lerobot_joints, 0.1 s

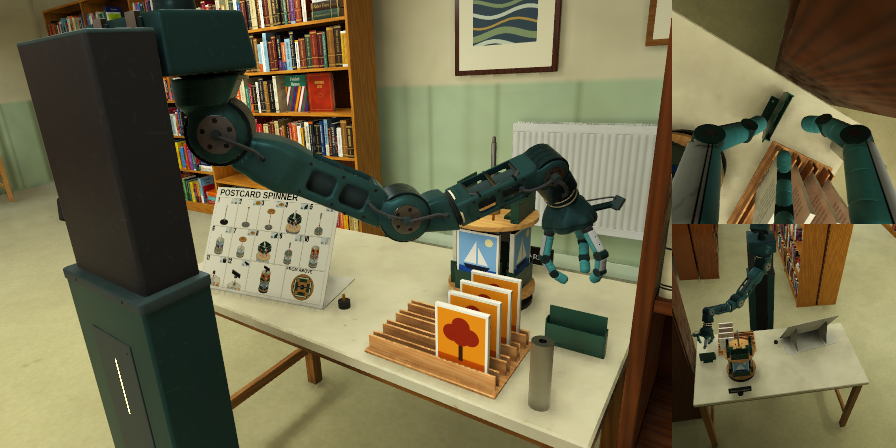R joints 47 54 57 21 -74 128, 533 -460 893, 1 -26 -97, -100 -2 0, 48, tips 0 -32 152, 28 16 152, -28 16 152. Torso joints 596. Base. Camera -429 -679 1333, 71 62 -32, 64 -77 -8
{"j1.pos": 46.6, "j2.pos": 53.7, "j3.pos": 56.9, "j4.pos": 20.9, "j5.pos": -73.5, "j6.pos": 127.7, "grip.pos": 32, "thumb_x.pos": 0.0, "thumb_y.pos": -32.3, "thumb_z.pos": 152.4, "index_x.pos": 27.9, "index_y.pos": 16.1, "index_z.pos": 152.1, "middle_x.pos": -27.8, "middle_y.pos": 16.1, "middle_z.pos": 152.1, "t1.pos": 595.9, "forward.pos": 0.0, "left.pos": 0.0, "turn_left.pos": 0.0}

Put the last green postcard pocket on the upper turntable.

{"j1.pos": 46.6, "j2.pos": 53.8, "j3.pos": 57.3, "j4.pos": 20.9, "j5.pos": -74.0, "j6.pos": 127.9, "grip.pos": 32, "thumb_x.pos": 0.0, "thumb_y.pos": -32.4, "thumb_z.pos": 152.3, "index_x.pos": 28.3, "index_y.pos": 16.5, "index_z.pos": 152.0, "middle_x.pos": -27.5, "middle_y.pos": 16.5, "middle_z.pos": 152.2, "t1.pos": 572.6, "forward.pos": -0.1, "left.pos": 0.0, "turn_left.pos": 0.0}
